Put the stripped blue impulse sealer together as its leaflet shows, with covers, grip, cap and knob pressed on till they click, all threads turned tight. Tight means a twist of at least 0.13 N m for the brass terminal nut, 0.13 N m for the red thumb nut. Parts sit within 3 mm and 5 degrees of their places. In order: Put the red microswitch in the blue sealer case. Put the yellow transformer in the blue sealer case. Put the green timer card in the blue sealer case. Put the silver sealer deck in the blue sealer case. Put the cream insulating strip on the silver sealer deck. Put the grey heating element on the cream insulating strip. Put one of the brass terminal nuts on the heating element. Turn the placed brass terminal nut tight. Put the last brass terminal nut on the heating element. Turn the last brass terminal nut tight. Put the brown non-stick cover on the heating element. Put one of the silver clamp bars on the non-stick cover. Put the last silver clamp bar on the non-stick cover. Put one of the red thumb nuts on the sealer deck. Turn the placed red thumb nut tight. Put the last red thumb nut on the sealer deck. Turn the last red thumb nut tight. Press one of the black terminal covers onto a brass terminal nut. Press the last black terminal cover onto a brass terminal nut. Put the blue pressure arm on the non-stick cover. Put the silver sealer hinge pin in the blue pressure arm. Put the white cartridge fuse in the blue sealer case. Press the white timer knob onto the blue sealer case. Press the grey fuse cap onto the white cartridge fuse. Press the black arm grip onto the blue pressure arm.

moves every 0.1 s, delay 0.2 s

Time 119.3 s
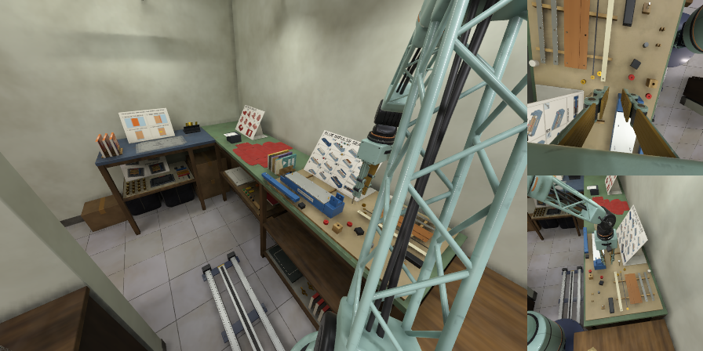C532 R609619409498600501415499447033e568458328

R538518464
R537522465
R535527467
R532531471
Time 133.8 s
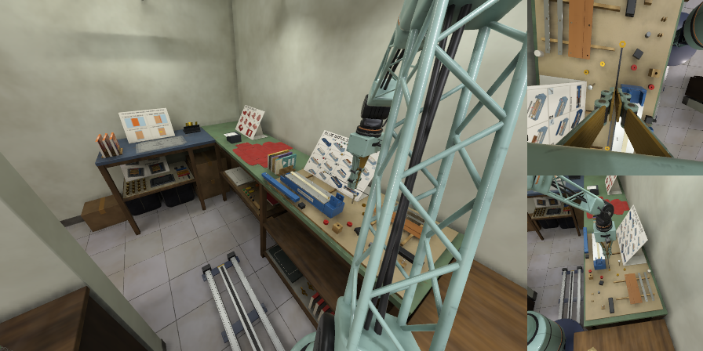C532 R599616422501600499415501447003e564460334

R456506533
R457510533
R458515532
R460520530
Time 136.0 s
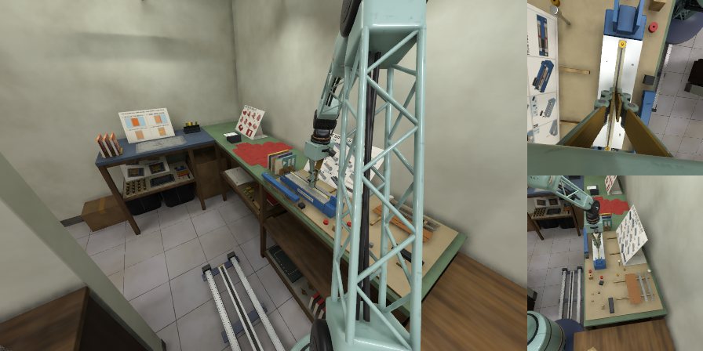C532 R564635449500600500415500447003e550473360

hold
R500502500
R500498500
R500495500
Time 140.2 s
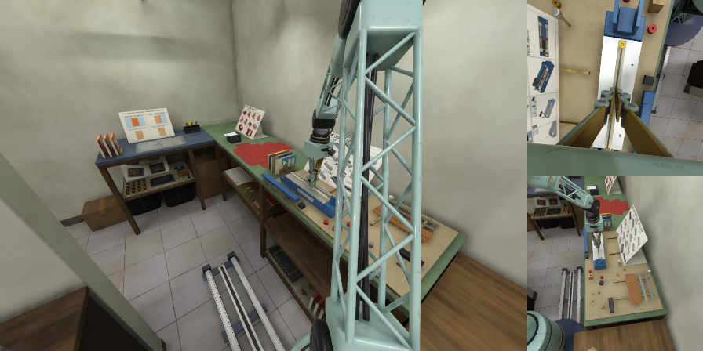C532 R564635449500600499415500447003e550473361

hold
hold
hold
R500500500500500500510
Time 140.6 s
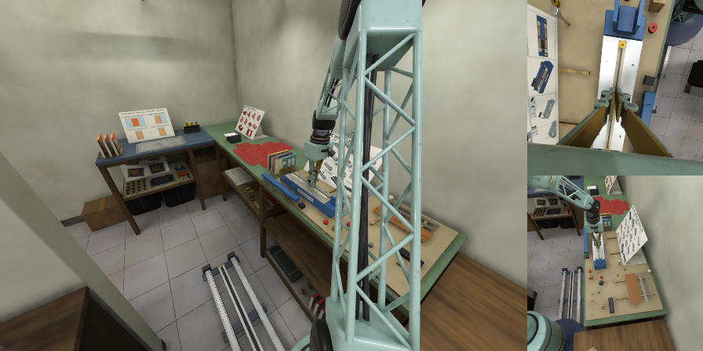C532 R564636449500600499415500447003e550474362

R500500500500500500506
hold
hold
hold
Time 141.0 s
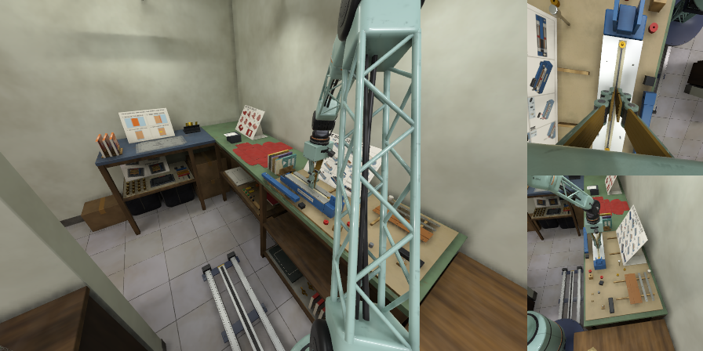C532 R564636449501600498415500447010e550474362

hold
R501492499
R504483498
R512471493
R520467489500500500521
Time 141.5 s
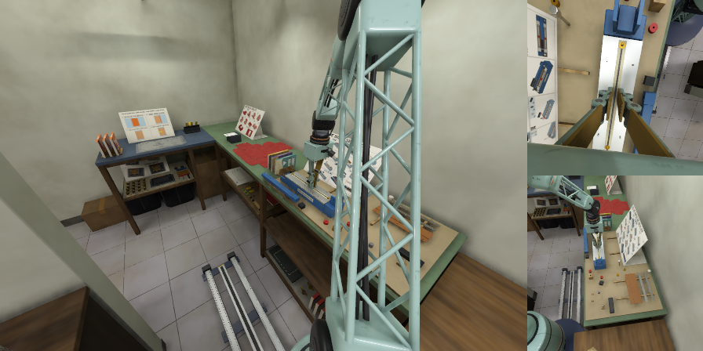C532 R564635449501600498415500447012e550473361

R530469482
R538476477
R544485474
R546491472500500500500
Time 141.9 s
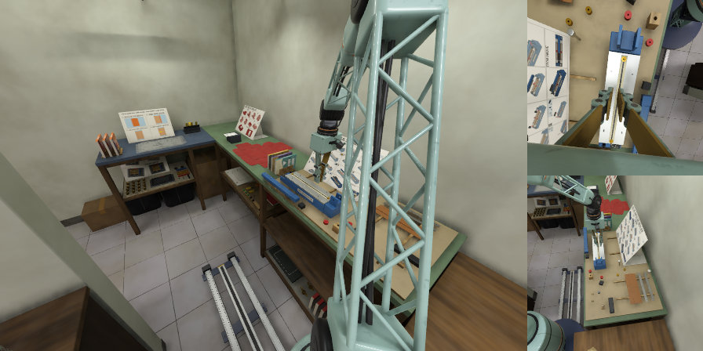C532 R572623444501600499415500447015e552468352

R547498472
R547504472
R546509473
R544514474499500499500
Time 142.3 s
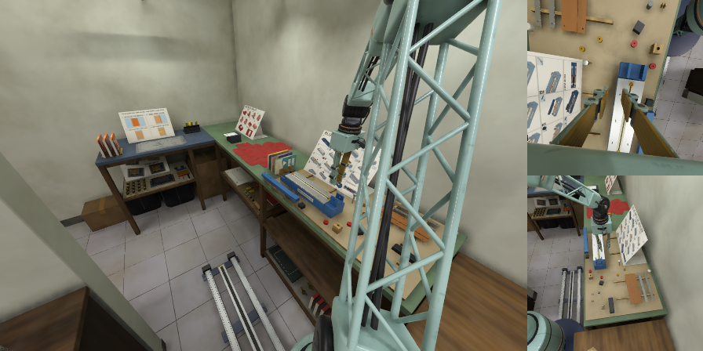C532 R590618433499600500415500447033e560463343

R543520474
R541526475
R537532478
R531537481
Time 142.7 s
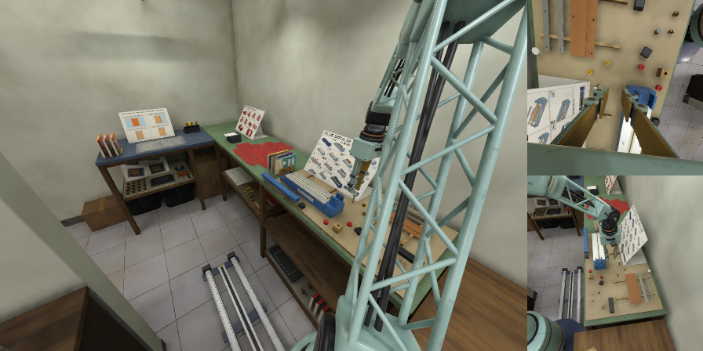C532 R608624422498600500415499447033e570464340

R523539486
R515536492500500498500
R507528496
R502520498
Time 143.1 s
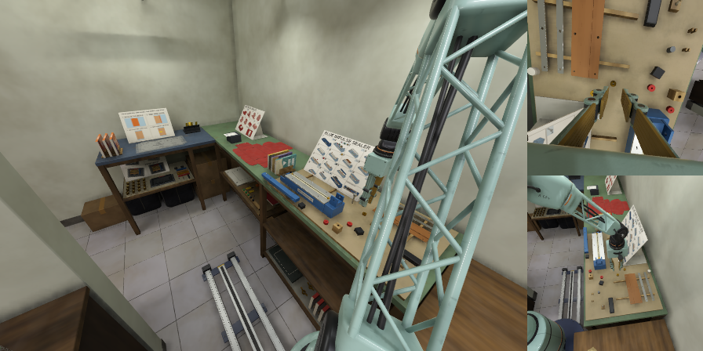C532 R621638414498600500415498447033e580469343

R500511500
R500506500
R500503500
hold
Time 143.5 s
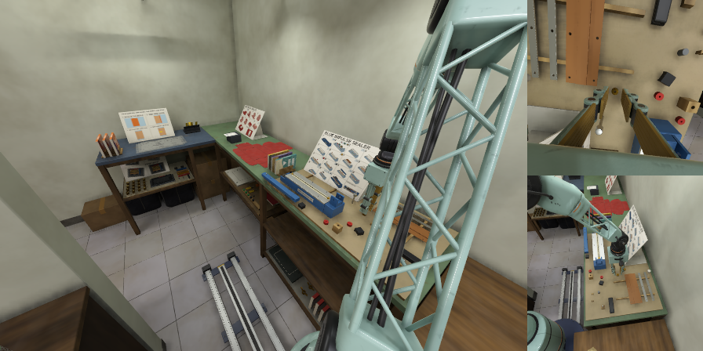C532 R624647413499600500415500447033e584472347

hold
hold
hold
R500505500
R500509500
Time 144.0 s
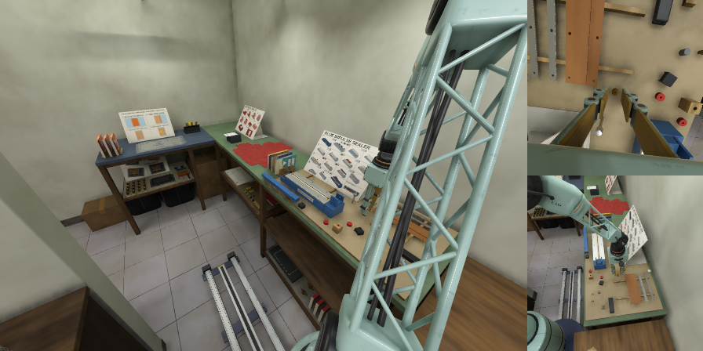C532 R624647413500600500415500447033e584473348

R500511501
R499509500
R500507500
R500505500
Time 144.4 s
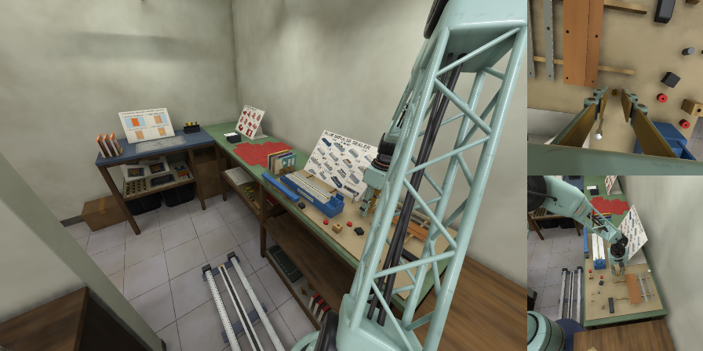C532 R624650413500600500415500447033e585474350

hold
hold
R500500500500500500476
hold
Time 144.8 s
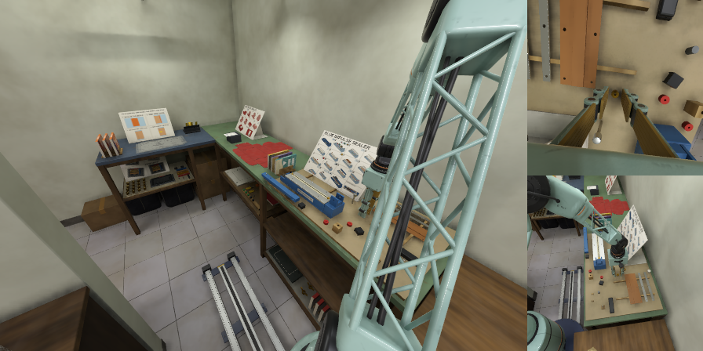C532 R623652413500600500415500447033e585475351

hold
hold
hold
hold
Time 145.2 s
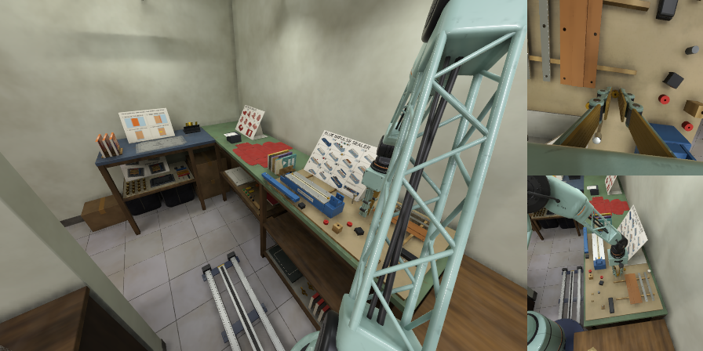C532 R623652413500600500415500447017e586475351

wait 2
R500491500
R499479500
R496464501
R491457502
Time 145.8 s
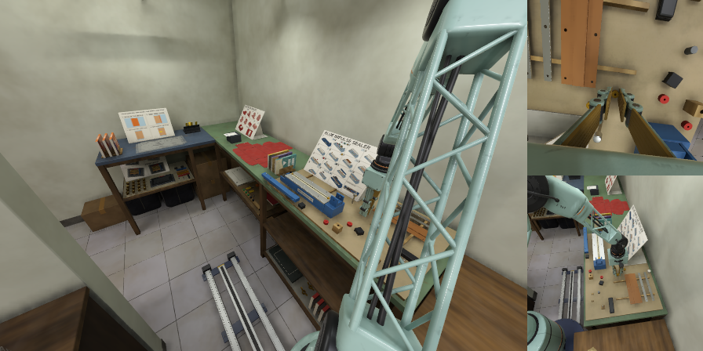C532 R623652413500600500415500447017e585475350

R480454505
R470457507
R460464510
R454471512
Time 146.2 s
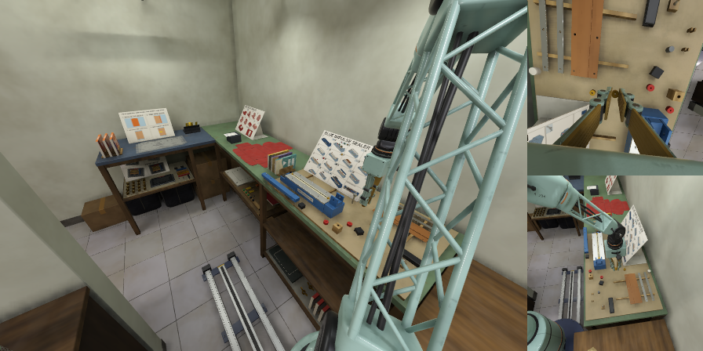C532 R619635414500600501415501447017e577467341

R449479514
R447486514
R446496514
R449505513
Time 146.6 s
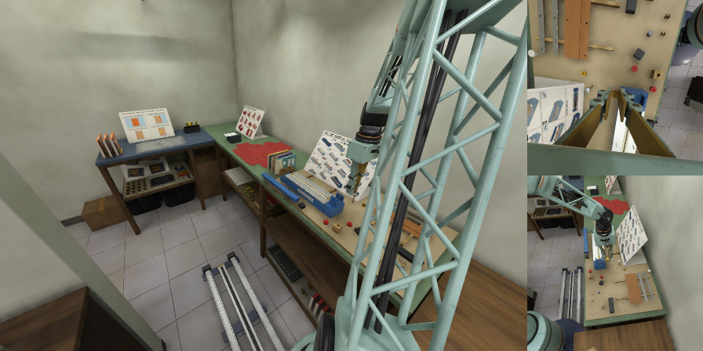C532 R599621420502600500415502447017e565461336

R462515510
R476522506
R489522503
R496517500
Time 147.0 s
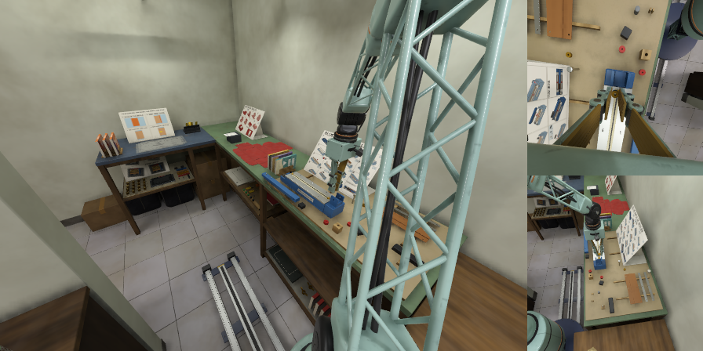C532 R581624424502600499415501447017e556461339

R500510500
R501506500
hold
hold
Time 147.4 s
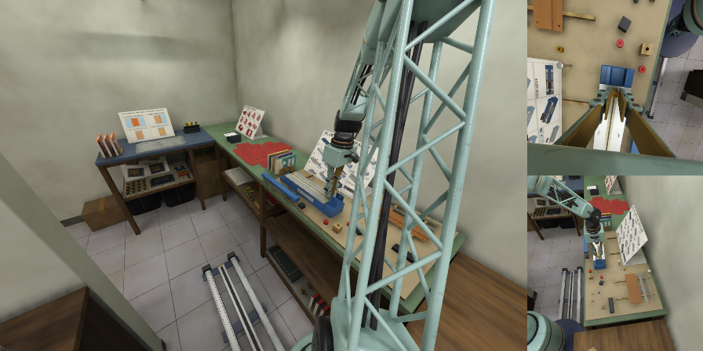C532 R579630425500600500415500447017e556463343

hold
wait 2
R500503500
R500505500
R500507500
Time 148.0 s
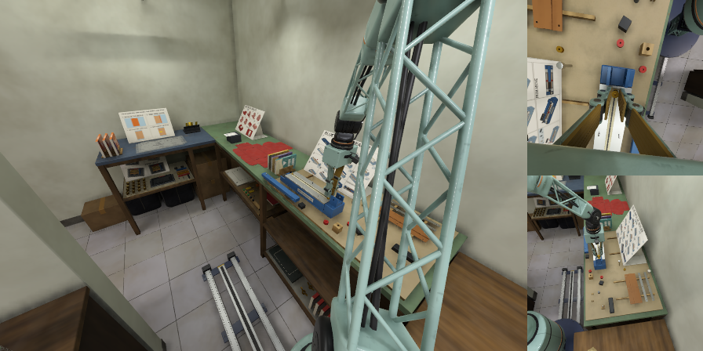C532 R579631425500600500415500447017e556463344

R499506500
R499506500
R500505500
hold
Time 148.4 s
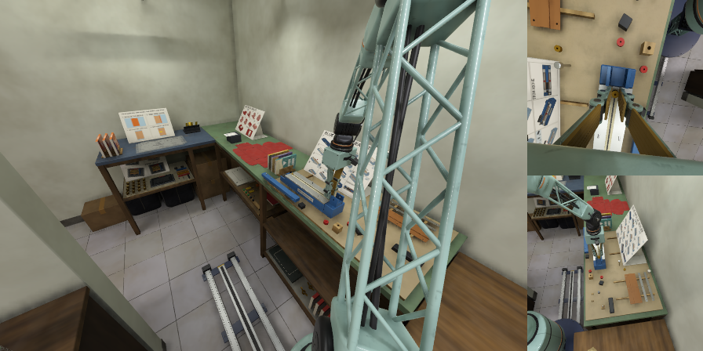C532 R579633425500600500415500447017e557464345

R500501500
hold
hold
R500501500500500500510
R500501500500500500505
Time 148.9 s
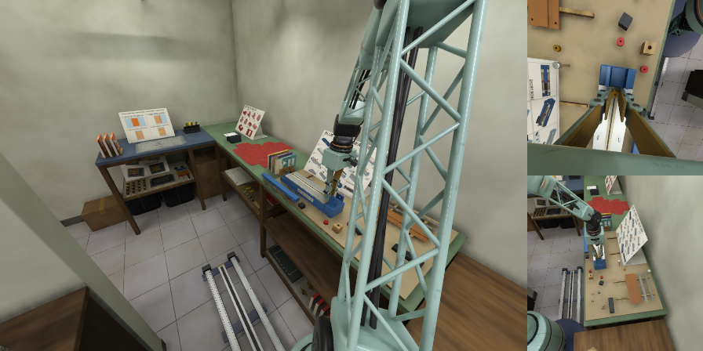C532 R579634425500600500415500447017e557465346

hold
hold
hold
hold
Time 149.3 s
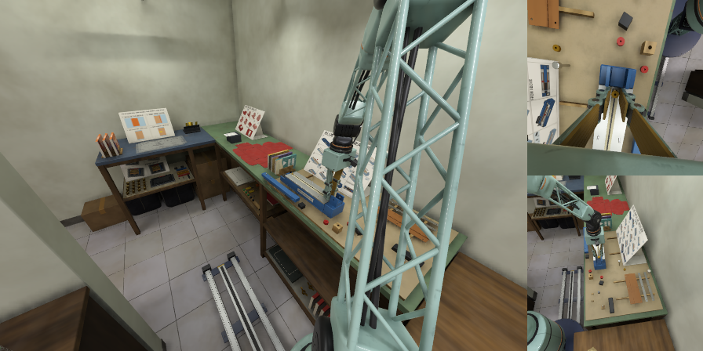C532 R579635425500600500415500447022e557465346

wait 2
R501501498
R502501497
R503501499
R503501503
R497501511
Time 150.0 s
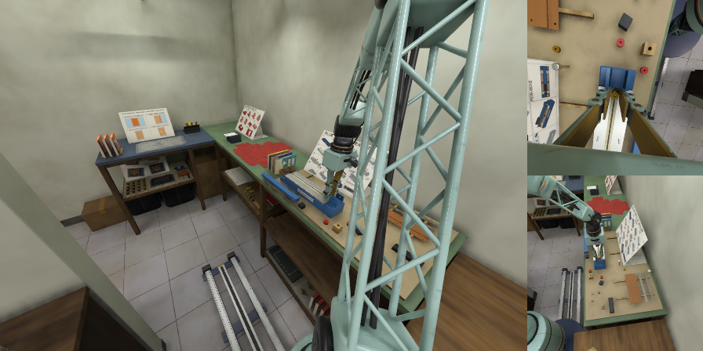C532 R580635424500600500415500447022e557465346

R490500517
R488500514
R491500502
R500500488
